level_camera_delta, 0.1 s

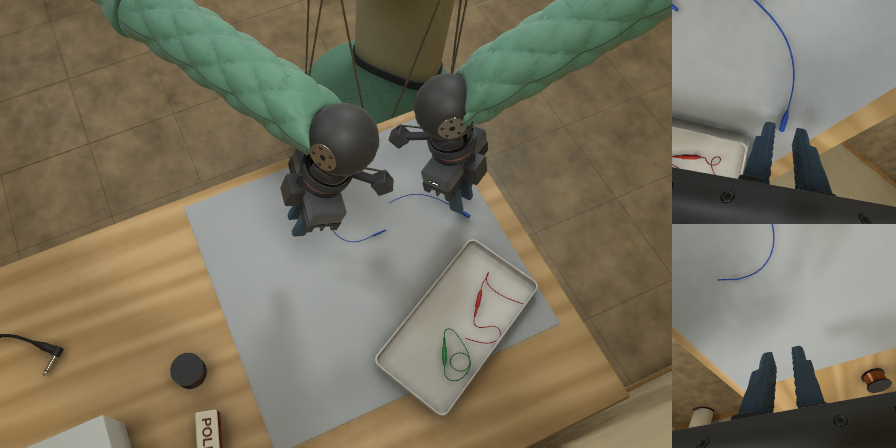R -67 819 390, -33 94 -8, 25 1 -97, 18. L 191 873 455, 24 96 -17, 59 0 81, 19. Camera 914, -1 90 43, 100 1 0

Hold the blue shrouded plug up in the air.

R533500469499489500500 L505519497500500500500
